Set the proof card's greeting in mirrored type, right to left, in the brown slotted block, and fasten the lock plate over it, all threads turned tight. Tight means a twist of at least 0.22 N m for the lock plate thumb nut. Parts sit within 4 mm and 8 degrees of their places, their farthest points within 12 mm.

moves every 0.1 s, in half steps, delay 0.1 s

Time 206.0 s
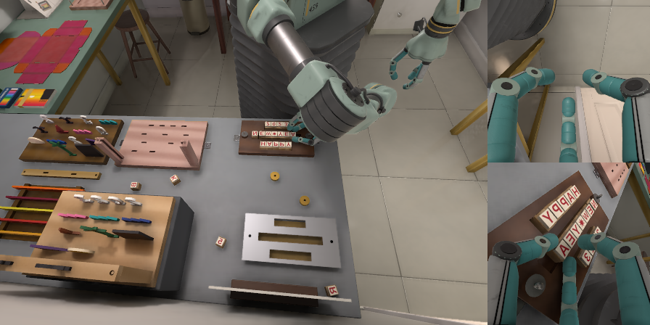C561 R530651359414551499482472594030t500475647i519511646m482512646e535585322 L618634392500600500591500542038t500527647i524487647m477486647e669567440

Ri503502501m492503501
Rm491502502
hold
R498498501i501500500m491502502
R498496501m490502502
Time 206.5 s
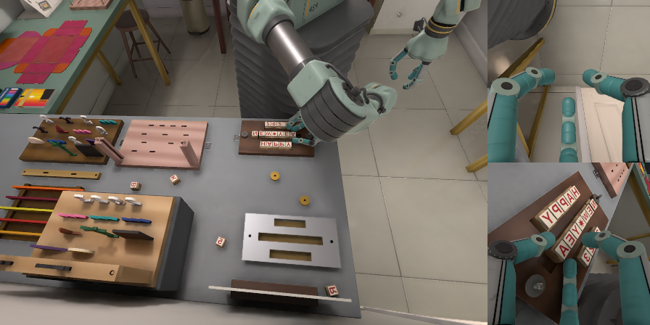C561 R530651359414551499483472594036t500473647i523514647m480514646e534585322 L618634392500600500591500542038t500527647i524487647m477486647e669567440

R497490502
R498482504m491501501
R499474498500498500500
R504468491502498499500m500499500
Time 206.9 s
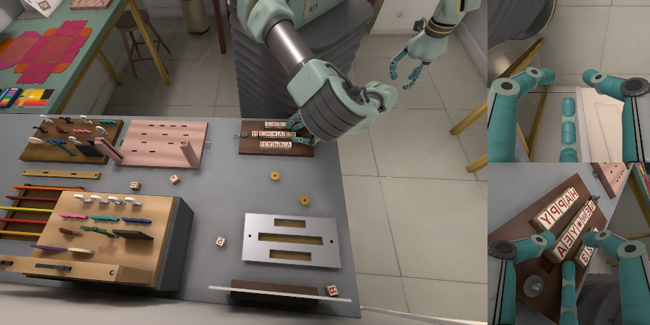C561 R530649359414551499482472594042t500473647i523513647m471515647e534583322 L618634392500600500591500542038t500527647i524487647m477486647e669567440

R514468464510492494500t500502500i498499500m506498499
R527476431523484484500m507498499
R538486399532474476500t500501500i499500500m504500499
R545492383538468473500t500504499i495497498m505498498
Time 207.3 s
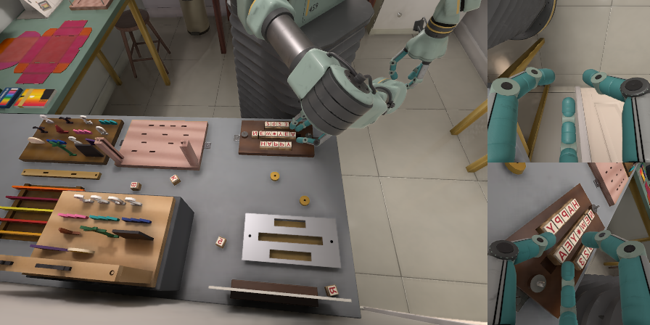C561 R534644350417556498474465590037t500475647i522513647m475514647e532572319 L618634392500600500591500542038t500527647i524487647m477486647e669567440

R546496378538464473500t500501500i499500500m502499500
R547498375535462472500t500499500i501500500
R542498375534458471500i502501501
R537498374532456472500t500499500
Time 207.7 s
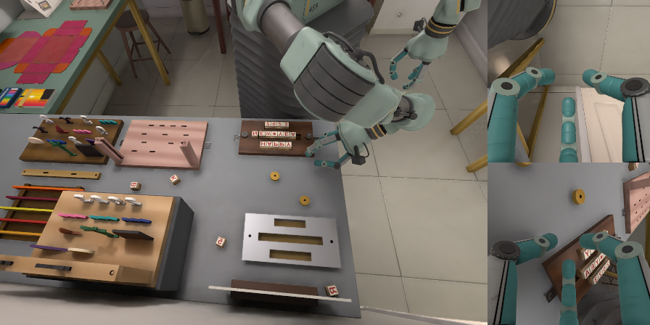C561 R543645327429571496448452571034t500475646i521512646m478513646e526562318 L618634392500600500591500542038t500527647i524487647m477486647e669567440

R530498373530454473500
R519500370529454474500
R509500369526452473500
R498500367521452473500
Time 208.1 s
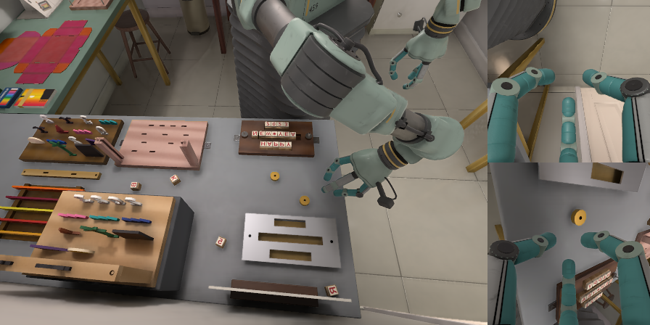C561 R549645302445583493423452543035t500475646i522513647m478513647e520560316 L618634392500600500591500542038t500527647i524487647m477486647e669567440

R490498369520450474500
R481500370518448475500
R477500370515446475500
R477502370513446474500
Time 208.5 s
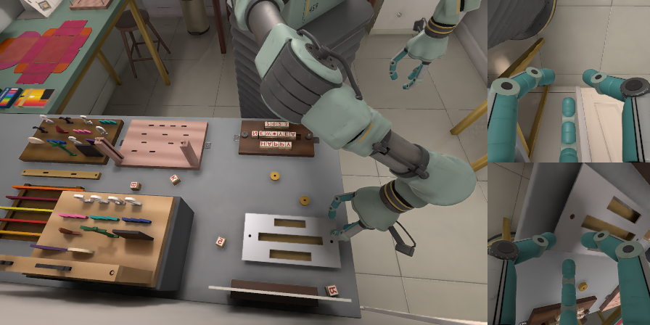C561 R547646277462592490408463509035t500475646i522513647m478513647e512562315 L618634392500600500591500542038t500527647i524487647m477486647e669567440

R479504378511448475500
R480508391508454479500
R486512418504462484500
R492518451503472489500
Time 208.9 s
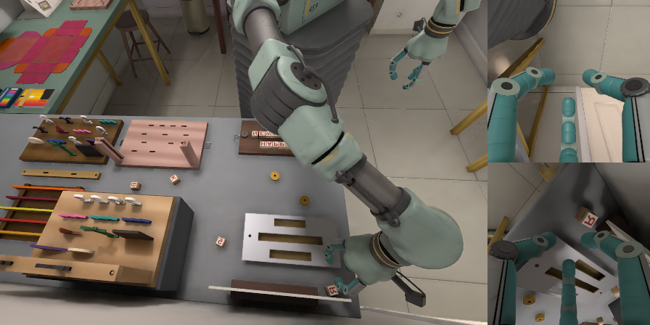C561 R543647254480597488405478478035t500475646i522513647m478513647e513570315 L618634392500600500591500542038t500527647i524487647m477486647e669567440

R497518479500482493500
hold
hold
hold
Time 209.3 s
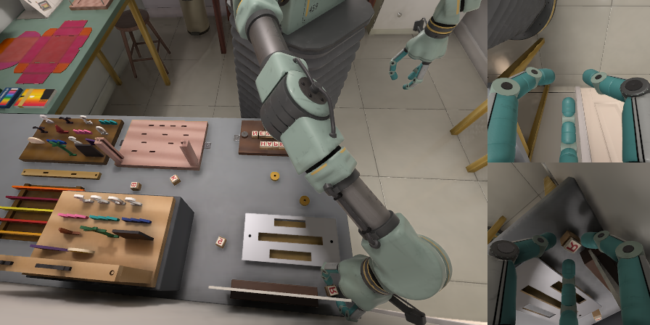C561 R543651249486598487407482467035t500475646i522513647m478513647e515574315 L618634392500600500591500542038t500527647i524487647m477486647e669567440

hold
hold
R500496507
R499494510
R499494510
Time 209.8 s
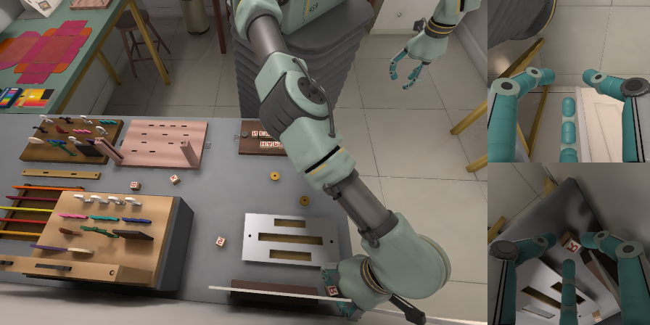C561 R543651249485598487407482467035t500475646i522513647m478513647e514574315 L618634392500600500591500542038t500527647i524487647m477486647e669567440

hold
hold
R499498505
R500508507500498500500
R500520507
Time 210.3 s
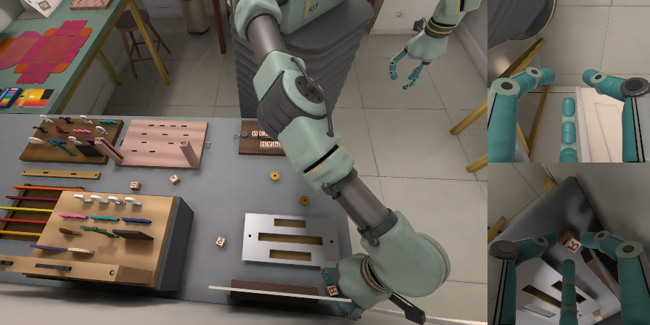C561 R543651249485598487407482468035t500475646i522513647m478513647e514573315 L618634392500600500591500542038t500527647i524487647m477486647e669567440

R500526507
R499524505t500504500i496498500m504498500
R498514504t500505500
R498504504i495497500m504498500
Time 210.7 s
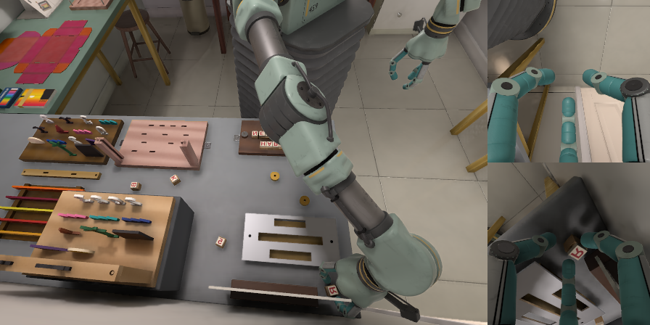C561 R543656250486598487407482467032t500477646i520512647m479512647e515577315 L618634392500600500591500542038t500527647i524487647m477486647e669567440

Ri498499500
R497496506t500503499i495497498m505497498
Rt500502500i498499500m503498500
Rt500502499i496498498m503498498
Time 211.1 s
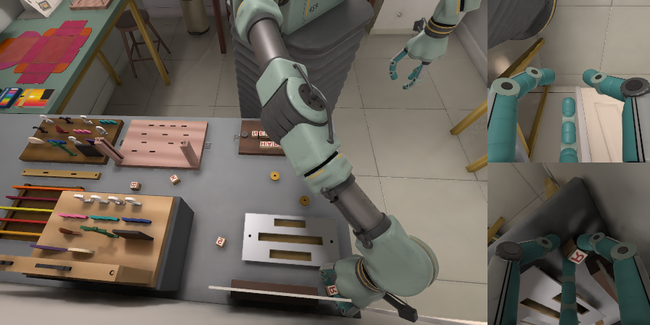C561 R543656250486598487407482467023t500481646i517509646m483510646e515577315 L618634392500600500591500542038t500527647i524487647m477486647e669567440

R498492504t500502499i495498498m504498498
R498486504t500503499i494497498m505498498
R499474505
R499462505
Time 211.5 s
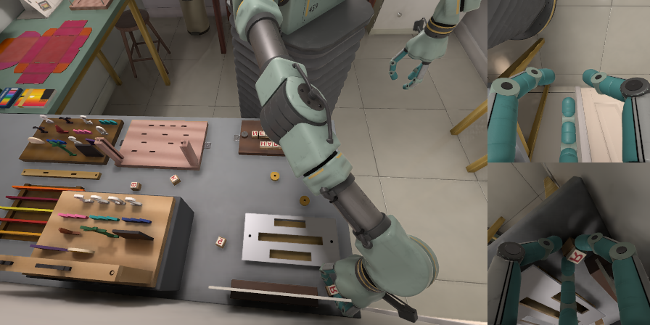C561 R543656249486598487407482467020t500483645i516508646m483509646e515577315 L618634392500600500591500542038t500527647i524487647m477486647e669567440

R499456505
R499458505
R500470507t500498502i501503501m502501501
R499484505
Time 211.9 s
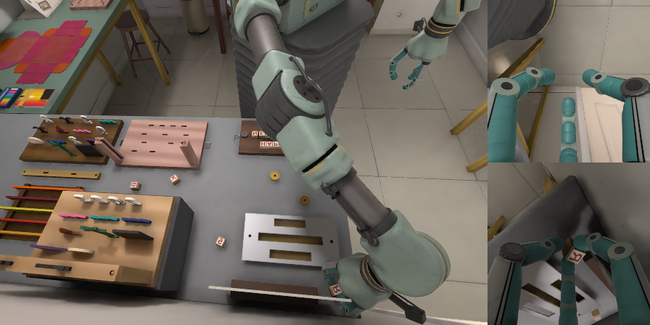C561 R543648250486598487407482467019t500484645i515507646m483509646e512571314 L618634392500600500591500542038t500527647i524487647m477486647e669567440

Rt500498501i500504500
hold
Rm503499499
hold
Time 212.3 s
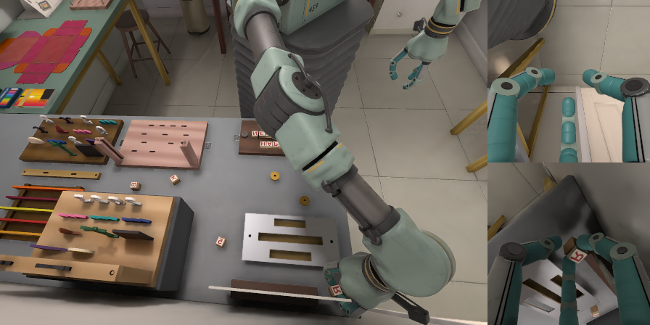C561 R542648250486598487407482467023t500482647i517510647m483510648e512571314 L618634392500600500591500542038t500527647i524487647m477486647e669567440

Ri498500500
Rm503499498
hold
Ri497499499
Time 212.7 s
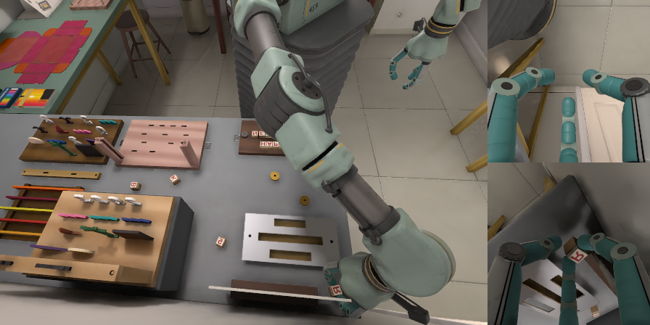C561 R543648250486598487407482467023t500482646i518511647m484509647e512571314 L618634392500600500591500542038t500527647i524487647m477486647e669567440

hold
R500496507i496498499m503499499
R498490517500494500500
R498486532502484499500i496498498
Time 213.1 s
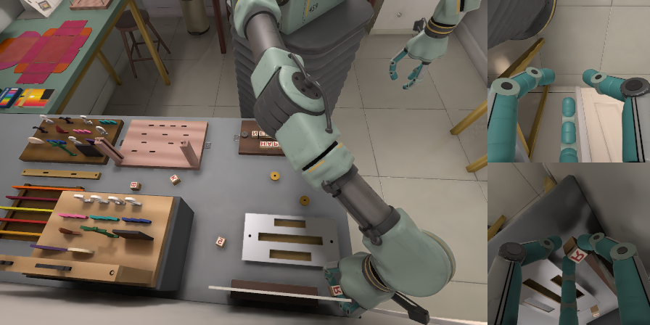C561 R543648250486598487408482467022t500482646i517510647m484509647e511570314 L618634392500600500591500542038t500527647i524487647m477486647e669567440

R499486557504464500500i496499498
R499492582507446500500i495499498
R500496602507430500500
R499498612509422499500
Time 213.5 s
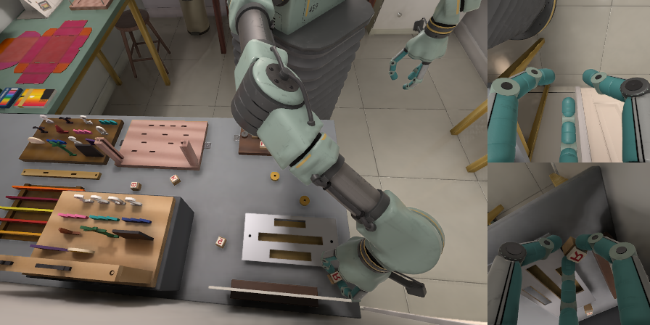C561 R543646261489598486419483444021t500482646i516509647m483509647e497563314 L618634392500600500591500542038t500527647i524487647m477486647e669567440

R502500617509418499500
R502500617507416500500m504500499
R502502617505416501500
R502502617504416500500
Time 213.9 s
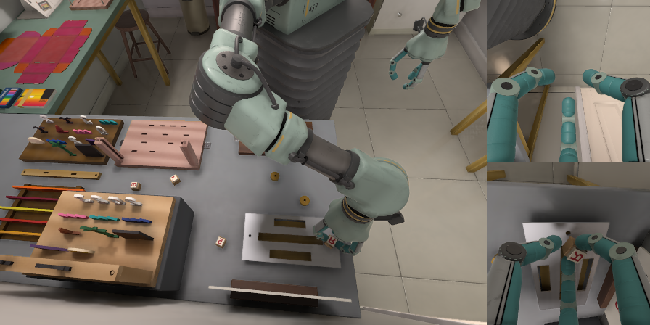C561 R543647282496599486459486410021t500482646i516509647m483509647e484560315 L618634392500600500591500542038t500527647i524487647m477486647e669567440

R502502617503416501500m505499498
R499502617502416499500
R501502616500416500500i495500499e477506504
R501506616497418499500e480518502
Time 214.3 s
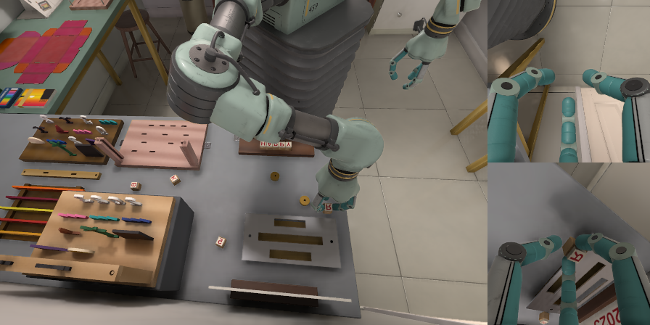C561 R544648303504599487513487402021t500482646i516509647m484509647e478559317 L618634392500600500591500542038t500527647i524487647m477486647e669567440

R502512606496424500500e490520499
R501520592496432500500e505518497
R500524563497448499500m505499498e510510497
R500524535497464499500i495501498e510508497
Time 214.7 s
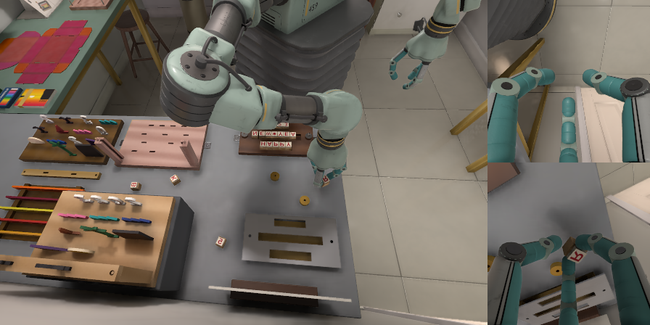C561 R545650320509599487553484417021t500482646i516509647m484509647e476562317 L618634392500600500591500542038t500527647i524487647m477486647e669567440

R500516512500482500500m506499498e508506498
Re503506498
hold
hold
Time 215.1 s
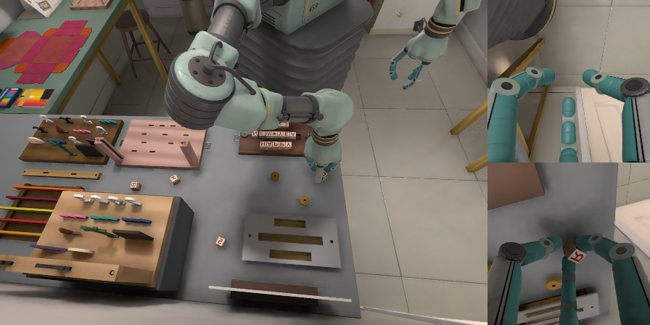C561 R545654324511599489566484427021t500482646i516509647m484509647e477563316 L618634392500600500591500542038t500527647i524487647m477486647e669567440

hold
hold
Ri495500498
R501498497
hold
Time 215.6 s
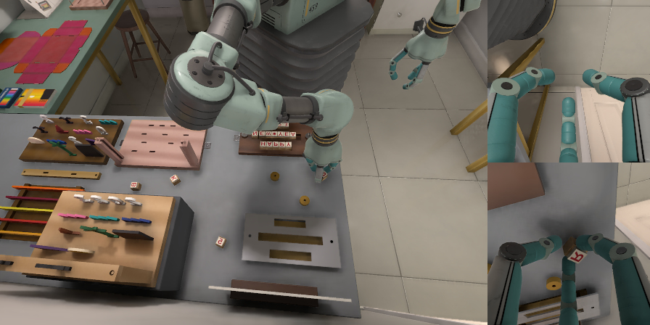C561 R545654324511599489566484426021t500482646i516509646m484509647e477563316 L618634392500600500591500542038t500527647i524487647m477486647e669567440

hold
Ri495499499
Rm507499498
hold
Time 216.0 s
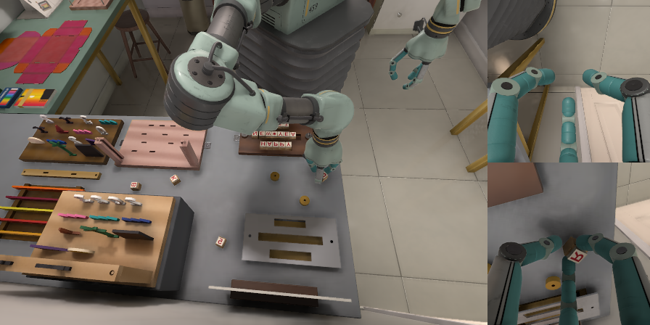C561 R545654324511599489566484426021t500482646i516509647m484509647e477563316 L618634392500600500591500542038t500527647i524487647m477486647e669567440

Ri494499498
R499498503m506498498
R499504503501500495500
R501510502506500490500
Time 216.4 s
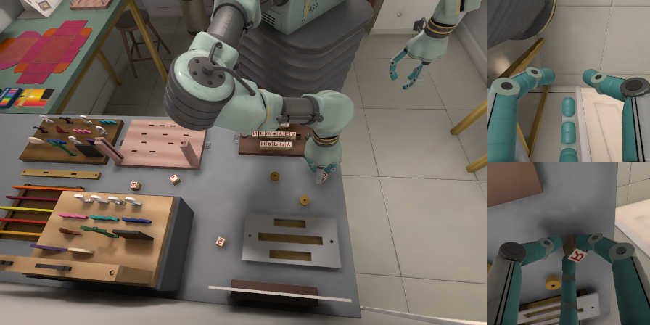C561 R545654324511599489566484426021t500482646i516509647m484509647e477563316 L618634392500600500591500542038t500527647i524487647m477486647e669567440

R500510500506500490500
R500506500
R499504503
Ri493500497
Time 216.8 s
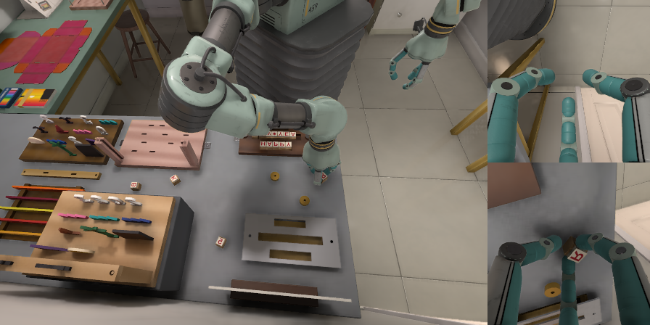C561 R545656323517598492565483426021t500482646i516509647m484509647e474566317 L618634392500600500591500542038t500527647i524487647m477486647e669567440

hold
Rm506499497
hold
hold
hold
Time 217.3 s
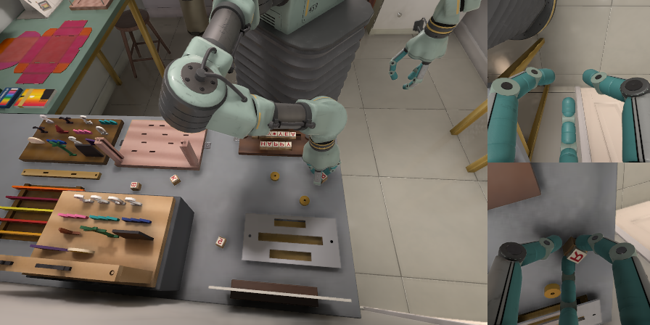C561 R545656323516598491565483426021t500482646i516509646m484509646e474566317 L618634392500600500591500542038t500527647i524487647m477486647e669567440

R498498504t500493500i500504498m500503498
R497498506i501504498m499504498
R495496508i502504499m498504499
R497494506i503503500m498503499
R498484504i503502501m498502500
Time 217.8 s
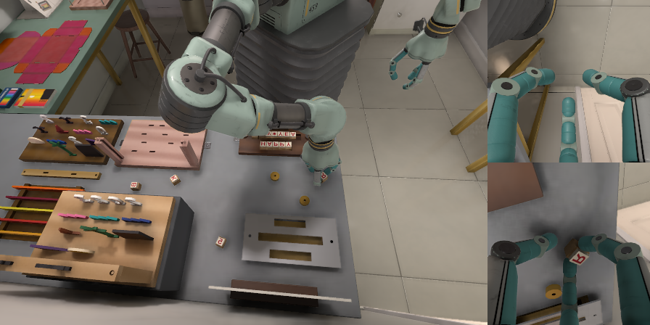C561 R545656324516598492565483426030t500475647i518513645m482513645e474566317 L618634392500600500591500542038t500527647i524487647m477486647e669567440

R499476503i503500501m497500501
R501466502500504500500i503499501m497499502
R501466502499514503500t500498500i504500501m496500502
R504470502500542507500i503500501
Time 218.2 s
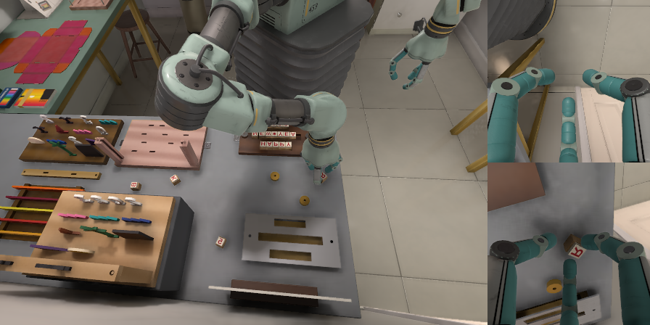C561 R545653324516598491565483426034t500475646i521513646m479513646e473564318 L618634392500600500591500542038t500527647i524487647m477486647e669567440

R506480503499572510500
R509484504497594511500
R509488504494602510500
R511488503489604509500
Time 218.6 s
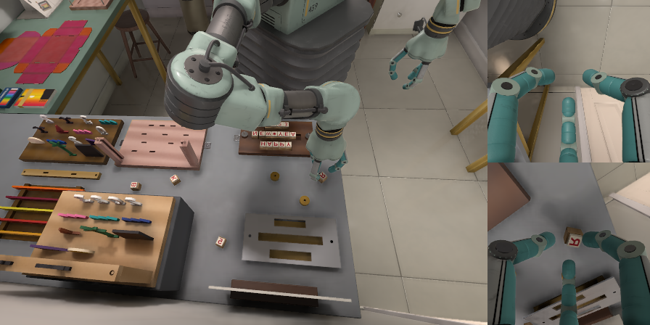C561 R545649324505599486524485404038t500473647i523514647m477514647e482563315 L618634392500600500591500542038t500527647i524487647m477486647e669567440

R511488503486606508500
R511490503480604505500
R510490501476604503500
R513492502470602501500
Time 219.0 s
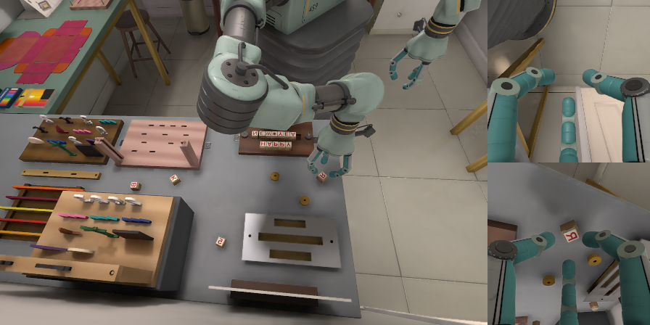C561 R547647324489597480468477408038t500473647i523513647m477514647e491564314 L618634392500600500591500542038t500527647i524487647m477486647e669567440

R514492501468602500500
R512496500462600499500
R511502498459598497500
R506506499453594495500
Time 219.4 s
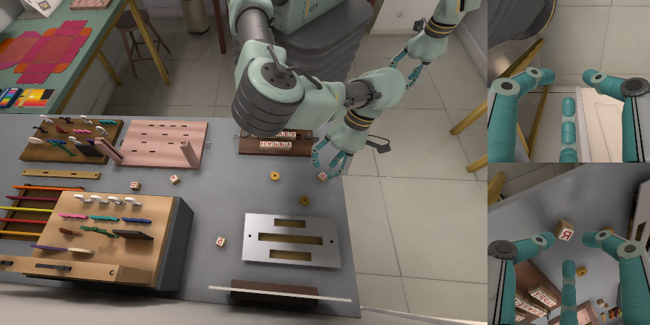C561 R549646323470591472417461461038t500473646i523513647m477514647e508567314 L618634392500600500591500542038t500527647i524487647m477486647e669567440

R502508499450592494500
R497508499449582493500e557518510
R496508500454570492500e547508509
R498506501465550493500e537502508
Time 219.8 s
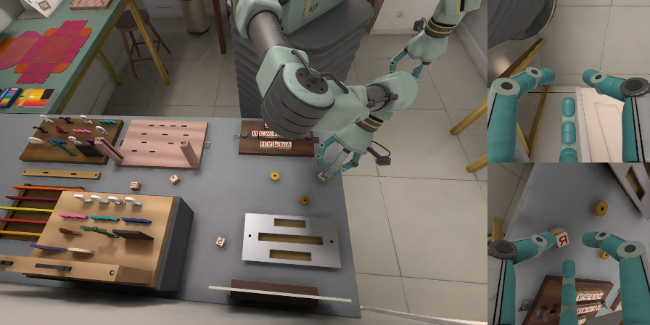C561 R549648323455583466411462525038t500473646i523513647m477514647e518571316 L618634392500600500591500542038t500527647i524487647m477486647e669567440

R498502501476534495500
hold
R498498501495506499500
hold
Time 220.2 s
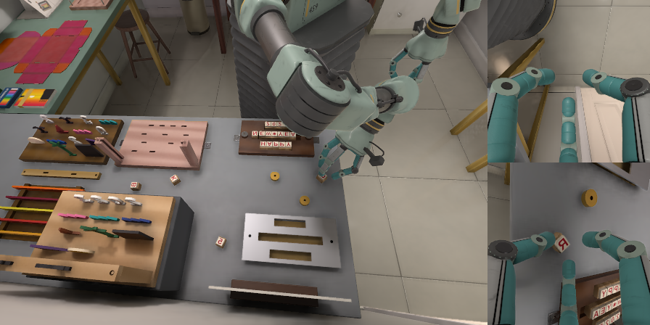C561 R549649322450579464417469547038t500473646i523513647m477514647e521571316 L618634392500600500591500542038t500527647i524487647m477486647e669567440

R497498502500500500500
hold
R498498501
R494508497500498500500
R487520494500496500500
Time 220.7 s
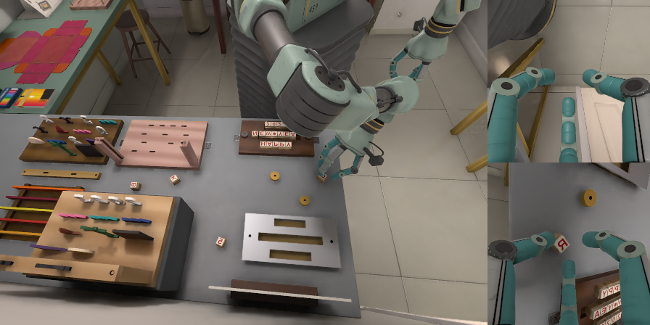C561 R549649322450579464417469547038t500473646i523513647m477514647e521571316 L618634392500600500591500542038t500527647i524487647m477486647e669567440

R484528493500496500500
R488526495500496500500t500504500i496498500m504497500
R495516499t500505500i495497500m505497500
R498506501t500505500
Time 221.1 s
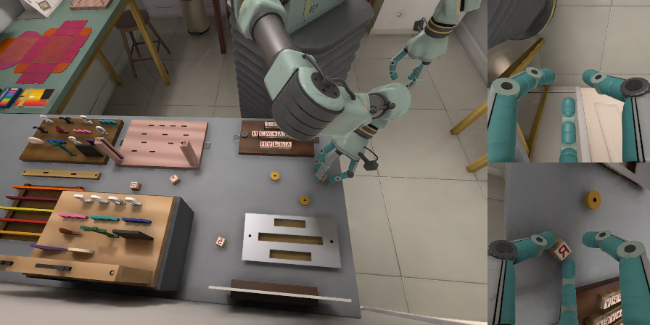C561 R546654321451579463416469545035t500475647i522513647m478513647e520574316 L618634392500600500591500542038t500527647i524487647m477486647e669567440

R501500502t500502500i497498499m503498499
Rt500504499i495497498m506497498
hold
R499496503i496498498m505497498
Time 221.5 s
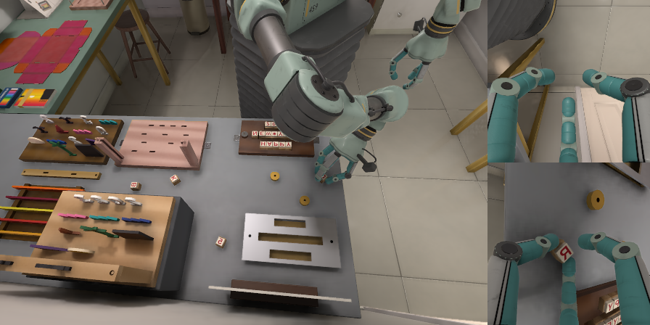C561 R547654321451579462416469545025t500478647i517510646m483511646e520575316 L618634392500600500591500542038t500527647i524487647m477486647e669567440

R499494503t500504498m503496498
R502488503
R507476508
R512464512m502495498
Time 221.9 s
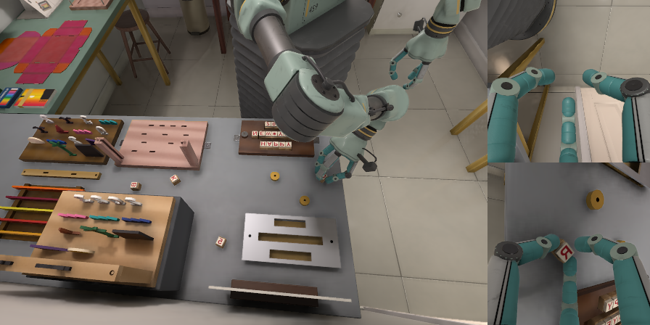C561 R547653321451579462416469545022t500479646i514508644m483511646e520573316 L618634392500600500591500542038t500527647i524487647m477486647e669567440

R514458512
R513458511
R509472507
R503486505
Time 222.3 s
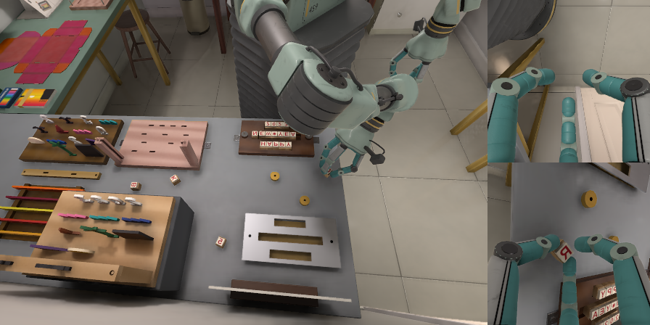C561 R550646323451579462416469545023t500479646i514508644m483511646e522568316 L618634392500600500591500542038t500527647i524487647m477486647e669567440

hold
hold
hold
hold
R494490513499506498500
